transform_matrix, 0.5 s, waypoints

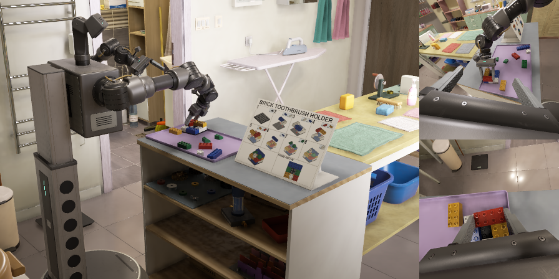R 636 47 52, -15 54 -83, 96 28 0, 62. L 502 166 292, 49 -75 -44, -85 -32 -42, 110. Base. Camera -842 -2090 870, 56 75 -33, 80 -60 0
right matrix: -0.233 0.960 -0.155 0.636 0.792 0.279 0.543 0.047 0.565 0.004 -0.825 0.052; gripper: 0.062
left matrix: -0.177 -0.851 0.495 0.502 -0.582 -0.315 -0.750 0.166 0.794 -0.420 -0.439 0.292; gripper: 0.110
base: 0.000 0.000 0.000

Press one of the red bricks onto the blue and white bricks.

right matrix: -0.232 0.960 -0.156 0.636 0.790 0.279 0.545 0.047 0.567 0.004 -0.824 0.051; gripper: 0.050
left matrix: -0.174 -0.852 0.493 0.506 -0.581 -0.315 -0.750 0.167 0.795 -0.417 -0.441 0.291
